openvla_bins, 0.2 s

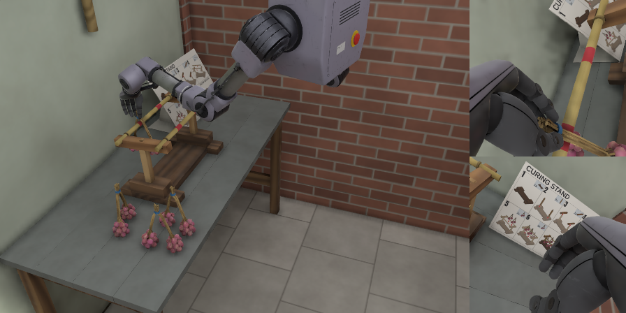R 72 -404 1944, 3 84 54, -85 -27 46, 30, tips 15 24 124, 22 69 125, 5 69 125, -13 70 122, -33 70 110. L -371 -165 1746, 4 82 57, 38 51 -77, 12, tips 15 -32 124, 22 -59 125, 5 -58 125, -11 -53 122, -30 -54 109. Base. Camera 1121, -3 -83 -56

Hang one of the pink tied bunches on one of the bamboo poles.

128 128 128 128 128 128 80 128 128 128 128 128 128 128 128 128 128 128 128 128 128 128 128 127 128 128 128 128 36 128 129 128 128 127 128 128 127 128 128 127 128 128 127 128 128 128 128
